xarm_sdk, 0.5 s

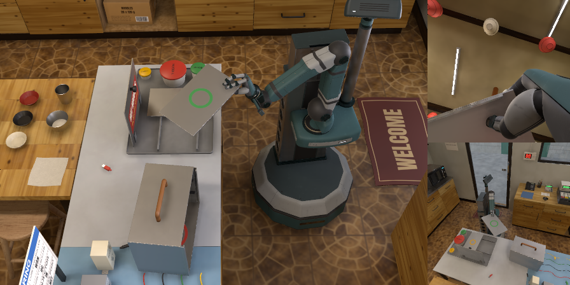R 179 -444 352, 29 -92 26, -16 22 96, 0, tips 14 34 123, 21 45 124, 4 49 125. Base. Camera 1502 -611 1775, -60 5 -80, 12 99 -3
arm.set_servo_cartesian([179.3, -444.4, 352.0, 74.9, -4.9, 18.9])
arm.set_gripper_position(0)
arm.move_thumb(14.0, 34.1, 123.2)
arm.move_index(20.6, 45.3, 123.9)
arm.move_middle(3.6, 49.4, 124.5)
base.move(0.0, 0.0, 0.0)

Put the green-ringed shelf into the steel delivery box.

arm.set_servo_cartesian([298.1, -414.2, 332.7, 76.3, -5.0, 33.6])
arm.move_thumb(18.4, 57.8, 114.0)
arm.move_index(18.6, 27.4, 113.9)
arm.move_middle(4.9, 41.6, 120.2)
base.move(-0.1, 0.0, 0.0)
